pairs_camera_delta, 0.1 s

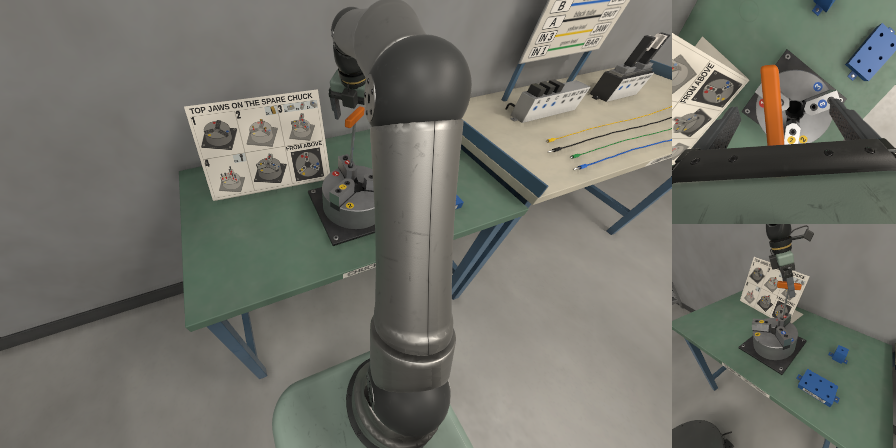R 59 -280 738, 13 41 90, 90 33 -28, 110. Camera 1487, 0 -64 -77

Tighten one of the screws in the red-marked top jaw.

position x=+46 y=-3 z=+1 rotation rx=-2.0 ry=-0.5 rz=+1.1 grip=+1
